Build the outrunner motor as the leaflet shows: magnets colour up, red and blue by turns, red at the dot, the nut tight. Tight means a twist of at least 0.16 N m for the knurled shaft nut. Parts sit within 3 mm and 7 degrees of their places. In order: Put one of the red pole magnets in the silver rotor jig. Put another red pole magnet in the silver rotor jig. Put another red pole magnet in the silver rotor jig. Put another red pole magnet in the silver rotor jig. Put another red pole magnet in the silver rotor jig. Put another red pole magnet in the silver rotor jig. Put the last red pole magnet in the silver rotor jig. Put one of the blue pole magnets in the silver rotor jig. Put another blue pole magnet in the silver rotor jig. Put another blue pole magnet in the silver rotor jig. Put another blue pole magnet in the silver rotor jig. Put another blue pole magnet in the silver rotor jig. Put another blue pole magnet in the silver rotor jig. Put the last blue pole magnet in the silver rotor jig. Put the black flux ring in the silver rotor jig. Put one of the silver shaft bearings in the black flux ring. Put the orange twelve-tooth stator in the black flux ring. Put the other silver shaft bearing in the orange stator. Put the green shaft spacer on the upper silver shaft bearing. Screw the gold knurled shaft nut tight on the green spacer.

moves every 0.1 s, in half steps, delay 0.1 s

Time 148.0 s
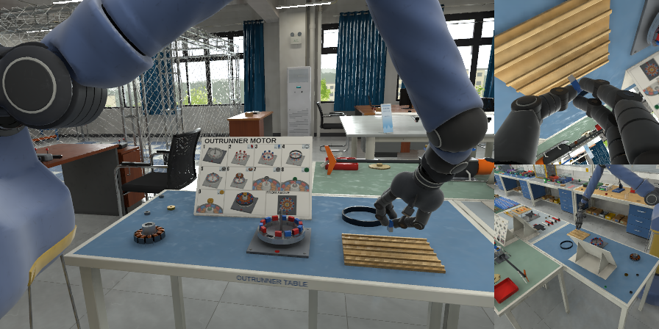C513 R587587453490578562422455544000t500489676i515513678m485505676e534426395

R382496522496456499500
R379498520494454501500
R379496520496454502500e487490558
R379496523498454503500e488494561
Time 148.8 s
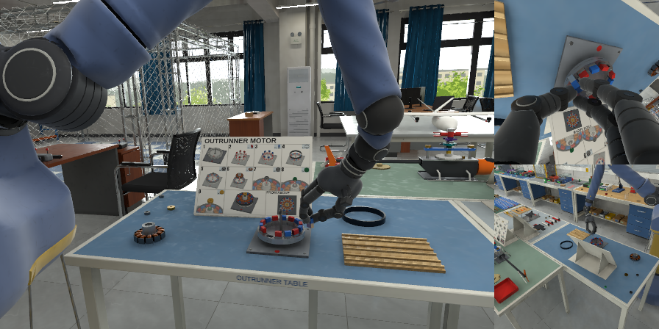C513 R538587462458580542410456493000t500489676i515513678m485505676e524415420

R389498520507460508500e491510556
R404498516505464506500
R437498511504476505500
R466496505502488504500
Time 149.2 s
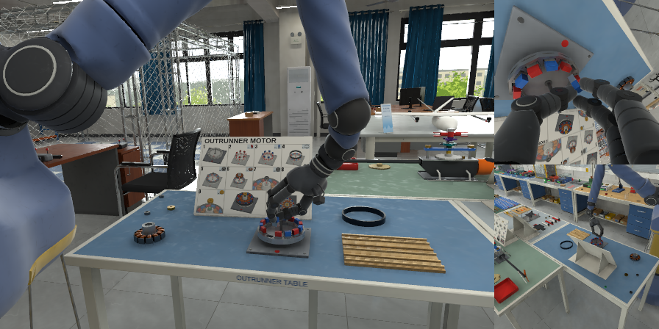C513 R513587467443577529419453464000t500489676i515513678m485505676e520414433

R487498501
R496500499500498503500
R498512499
R498526499
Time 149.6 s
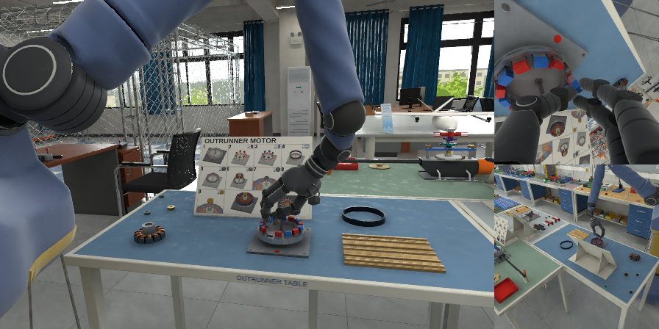C513 R511588467440575527421452461000t500489676i515513678m485505676e520414434

R497528498e522534507
R497522498501500498500
R497510498
hold
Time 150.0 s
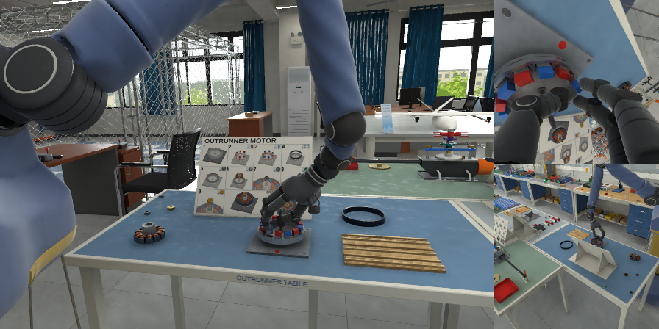C513 R511594467440575527421452461000t500489676i515513678m485505676e523419435

Rt500507497i500489495
hold
hold
R498498499
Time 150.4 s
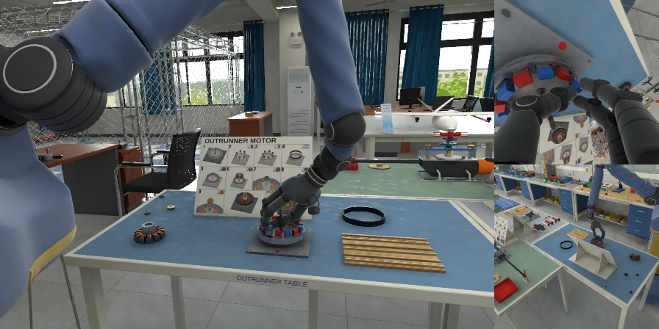C513 R510593467440575527421452461000t500489676i515512678m485505676e523420435

R498500499498502499500
R498504499
R498504499
R498506499
